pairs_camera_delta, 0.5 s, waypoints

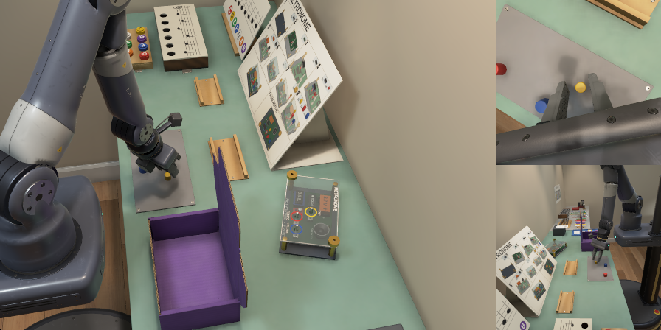R -195 8 1406, 20 40 89, 84 40 -37, 31. Base. Camera 1054, 3 -70 -71

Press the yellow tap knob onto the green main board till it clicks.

position x=+1 y=+11 z=+11 rotation rx=-0.4 ry=-0.8 rz=+0.5 | base forward=+0 left=+0 turn_left=+0.0
